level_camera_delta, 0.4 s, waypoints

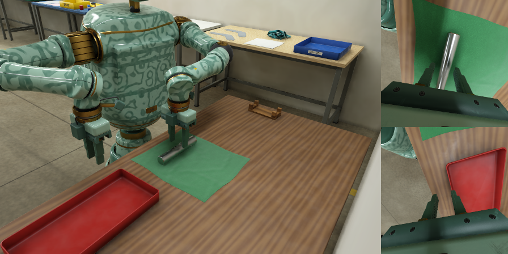R -248 469 650, 0 100 -1, 77 -1 -64, 32. L -28 523 824, 0 100 0, 77 0 -64, 46. Base. Camera 571, 1 50 87, 100 -2 0

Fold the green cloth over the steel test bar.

R536523560500500500500 L499490580500500500489 B500500500
